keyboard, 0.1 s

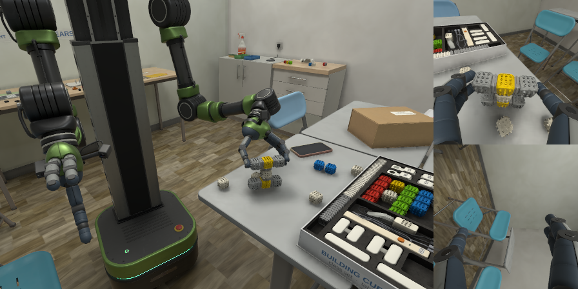R -230 266 303, 51 26 -82, 14 -97 -22, 126, tips 0 -75 146, 12 74 147, -12 74 147. L 138 370 620, 16 51 -85, -98 -1 -20, 97, tips 0 57 145, 12 -58 147, -12 -57 147. Base. Camera 1226, -1 45 89, 100 2 0

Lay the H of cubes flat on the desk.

L> d3 r6 w4 i2 q2 j2 x15
